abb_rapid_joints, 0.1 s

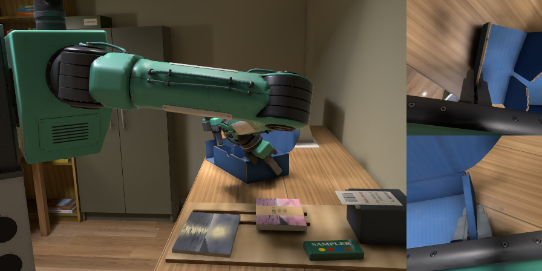R joints 81 43 -104 113 -146 71 -88, 631 -185 29, 64 -7 -76, -11 -99 0, 9. L joints 87 35 -102 96 83 -65 57, 627 124 33, 13 -16 -98, -10 -98 14, 2. Torso joints 636. Base. Camera -118 -1064 392, 48 85 -21, 87 -50 -3
T_ROB_R: MoveAbsJ [81.0,42.6,-103.9,112.9,-146.4,71.1,-87.7], vmax, fine, tool0;
T_ROB_R: g_MoveTo 9.1;
T_ROB_L: MoveAbsJ [86.8,35.1,-101.6,96.0,83.2,-65.4,57.1], vmax, fine, tool0;
T_ROB_L: g_MoveTo 2.3;
Set_torso [636.3];
Set_base [0.0,0.0,0.0];

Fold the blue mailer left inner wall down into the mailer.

T_ROB_R: MoveAbsJ [80.1,42.5,-104.4,112.8,-149.9,71.2,-86.1], vmax, fine, tool0;
T_ROB_R: g_MoveTo 0.1;
T_ROB_L: MoveAbsJ [89.1,32.1,-102.9,96.0,81.6,-69.9,60.2], vmax, fine, tool0;
T_ROB_L: g_MoveTo 0.3;
Set_base [0.0,-0.1,0.0];
